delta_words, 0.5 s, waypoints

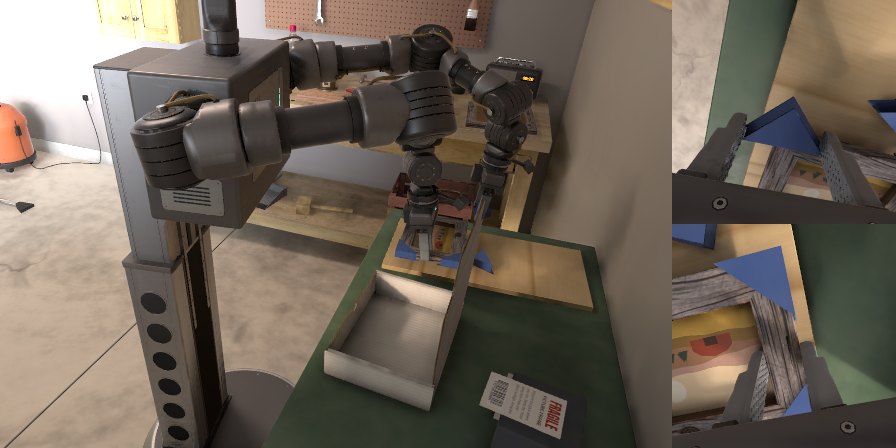R 232 610 940, 17 98 -5, -30 0 -95, 29. L 386 578 1087, -11 99 1, -22 -1 -98, 64. Base. Camera 1525, 2 50 86, 100 -4 0

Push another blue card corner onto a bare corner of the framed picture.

R down 1 tipaway 0 close 29 L left 11 down 24 away 23 tipaway 1 ccw 39 tipleft 3 close 1 B500500500
